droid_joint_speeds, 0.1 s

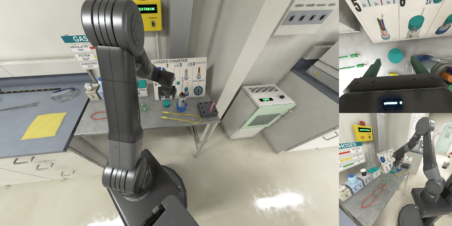R joints 53 37 93 10 31 -24, 342 -448 92, 27 -20 -94, -60 -80 0, 84. Torso joints 478. Base. Camera -113 -54 664, 46 -43 -78, -68 -73 0

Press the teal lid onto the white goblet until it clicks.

[0.01, 0.13, 0.04, 0.07, -0.17, -0.09, 0.23, 0.000, 0.000, 0.000, 0.00]
